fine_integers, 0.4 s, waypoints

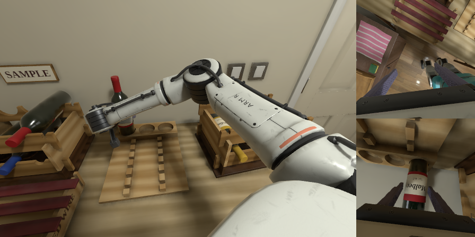R 720 -266 140, 71 -50 -50, 57 82 0, 85. L 320 300 359, 0 0 -100, 0 -100 0, 128. Base. Head -43 34. Camera 135 -60 511, 61 -56 -56, -68 -73 0
71996,-26613,13967,6366,20185,-3669,8489,31994,30034,35856,31415,11,10,12800,0,0,0,-7487,5987

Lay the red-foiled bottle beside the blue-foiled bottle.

73508,-27639,12885,6478,20207,-3518,8490,31937,30086,35873,31414,10,7,12800,1,3,4,-7481,5987
